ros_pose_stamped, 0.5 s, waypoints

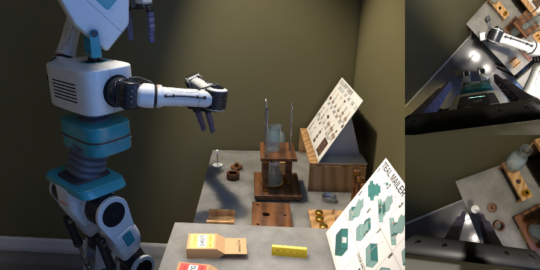R 548 -130 919, 34 3 -94, 10 -99 0, 42. L 302 4 1351, 0 0 -100, 0 -100 0, 128. Base. Camera -773 -1398 1555, 67 66 -34, 69 -72 -3
right_pose: {position: {x: 0.5476, y: -0.1305, z: 0.9190}, orientation: {x: -0.984, y: -0.050, z: -0.172, w: 0.007}}
right_gripper: {position: 0.0420}
left_pose: {position: {x: 0.3022, y: 0.0036, z: 1.3506}, orientation: {x: 1.000, y: 0.000, z: 0.001, w: 0.000}}
left_gripper: {position: 0.1280}
base: {forward: 0.0000, left: 0.0000, turn_left: 0.000}

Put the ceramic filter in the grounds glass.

right_pose: {position: {x: 0.5851, y: -0.1475, z: 0.8631}, orientation: {x: -0.997, y: -0.058, z: -0.054, w: 0.002}}
left_pose: {position: {x: 0.3024, y: 0.0035, z: 1.3506}, orientation: {x: 1.000, y: 0.000, z: 0.001, w: 0.001}}
